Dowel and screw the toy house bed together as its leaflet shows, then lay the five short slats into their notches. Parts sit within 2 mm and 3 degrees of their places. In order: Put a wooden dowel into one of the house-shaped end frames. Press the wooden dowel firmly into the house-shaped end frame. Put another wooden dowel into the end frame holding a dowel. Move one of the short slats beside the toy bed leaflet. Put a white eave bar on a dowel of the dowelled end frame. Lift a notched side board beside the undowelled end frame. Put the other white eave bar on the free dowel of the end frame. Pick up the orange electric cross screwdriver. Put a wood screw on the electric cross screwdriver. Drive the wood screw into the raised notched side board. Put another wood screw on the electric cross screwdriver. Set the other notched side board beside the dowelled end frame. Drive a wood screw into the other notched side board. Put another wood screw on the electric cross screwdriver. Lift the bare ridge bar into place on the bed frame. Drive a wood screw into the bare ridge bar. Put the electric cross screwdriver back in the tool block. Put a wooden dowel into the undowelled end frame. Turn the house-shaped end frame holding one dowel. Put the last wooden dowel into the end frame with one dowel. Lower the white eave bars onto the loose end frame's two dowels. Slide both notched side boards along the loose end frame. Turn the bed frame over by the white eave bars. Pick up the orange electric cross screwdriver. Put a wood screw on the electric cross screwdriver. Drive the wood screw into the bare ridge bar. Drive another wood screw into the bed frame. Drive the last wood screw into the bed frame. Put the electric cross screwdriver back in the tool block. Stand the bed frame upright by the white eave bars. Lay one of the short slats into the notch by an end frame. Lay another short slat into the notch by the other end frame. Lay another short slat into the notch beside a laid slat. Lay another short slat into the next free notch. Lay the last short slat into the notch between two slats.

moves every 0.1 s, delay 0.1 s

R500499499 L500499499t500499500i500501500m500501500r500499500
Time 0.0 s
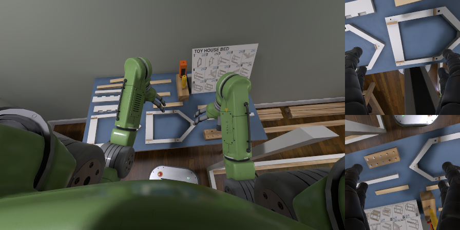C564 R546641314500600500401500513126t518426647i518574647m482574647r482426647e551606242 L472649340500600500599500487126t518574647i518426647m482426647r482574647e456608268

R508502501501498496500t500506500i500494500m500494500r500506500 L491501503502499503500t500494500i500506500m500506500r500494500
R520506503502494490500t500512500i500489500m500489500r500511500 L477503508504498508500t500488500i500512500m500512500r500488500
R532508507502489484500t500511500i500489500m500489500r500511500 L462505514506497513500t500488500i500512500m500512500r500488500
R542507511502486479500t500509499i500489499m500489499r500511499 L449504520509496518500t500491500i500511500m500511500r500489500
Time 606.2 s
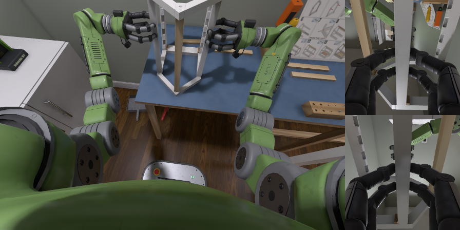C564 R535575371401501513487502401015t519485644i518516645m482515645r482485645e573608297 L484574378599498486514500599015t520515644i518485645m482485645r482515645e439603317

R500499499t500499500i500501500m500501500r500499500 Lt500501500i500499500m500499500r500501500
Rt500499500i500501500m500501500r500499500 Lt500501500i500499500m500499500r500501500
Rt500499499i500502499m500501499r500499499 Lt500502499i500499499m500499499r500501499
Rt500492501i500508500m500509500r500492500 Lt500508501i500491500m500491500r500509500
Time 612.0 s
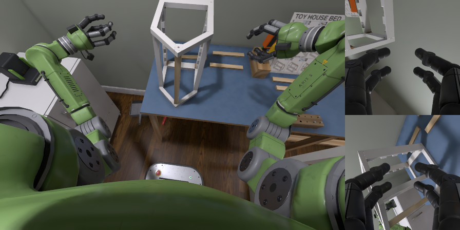C564 R576579364457558569530582451040t519473647i518528647m482528647r482472647e583610289 L437580392574497567433498574040t519528646i518472646m482472647r482528646e428618293

R500480499e500480500 L501479499e500480501
R500480499e500480500 L501480499e501480500
R500479498e500480500 L500480499e500480500
R500480498e500481500 L500480499e500480500
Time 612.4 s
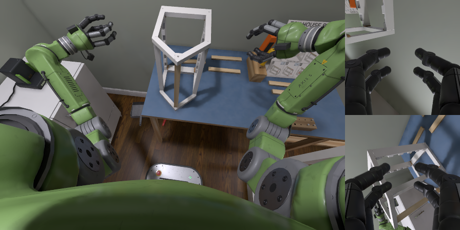C564 R576579364457558569530582451040t519473647i518528647m482528647r482472647e583611289 L437580392574497567433498574040t519528646i518472646m482472647r482528646e428619293

R501484499e499484499 L500483499e501481499
R500489499e499488498 L500489499e501486499
hold
hold
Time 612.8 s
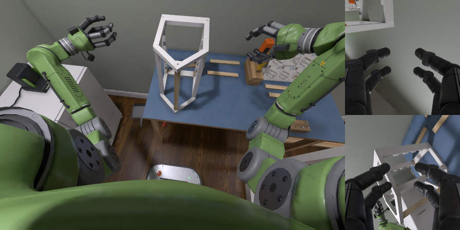C564 R576580364457557570530582451040t519473647i518528647m482528647r482472647e583612289 L437581392574497567433498574040t519528646i518472646m482472647r482528646e428619293

hold
hold
hold
R507489503497504506500t500497500i500502500m500502500r500498500
